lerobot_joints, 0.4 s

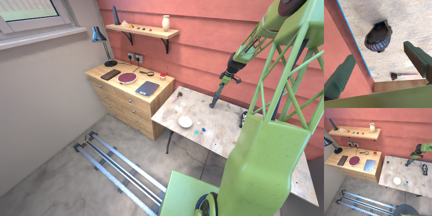R joints -1 32 106 8 35 -85, 839 29 959, 12 8 -99, -98 18 -11, 104. Torso joints 567. Base. Camera 15 222 1488, 64 23 -73, 34 -94 0
{"j1.pos": -0.7, "j2.pos": 32.0, "j3.pos": 105.7, "j4.pos": 8.0, "j5.pos": 35.4, "j6.pos": -85.2, "grip.pos": 100, "t1.pos": 566.6, "forward.pos": 0.0, "left.pos": 0.0, "turn_left.pos": 0.0}

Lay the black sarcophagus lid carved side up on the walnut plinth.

{"j1.pos": -6.3, "j2.pos": 33.7, "j3.pos": 103.9, "j4.pos": -19.8, "j5.pos": 41.4, "j6.pos": -60.1, "grip.pos": 100, "t1.pos": 566.6, "forward.pos": 0.0, "left.pos": 0.0, "turn_left.pos": 0.0}
